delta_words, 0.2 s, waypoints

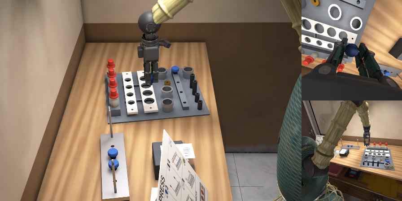R -13 901 1416, 1 100 0, 13 0 -99, 34. Base. Camera 1088, -1 59 81, 100 2 0

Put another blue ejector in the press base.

R left 28 up 12 near 43 close 9 B500500500
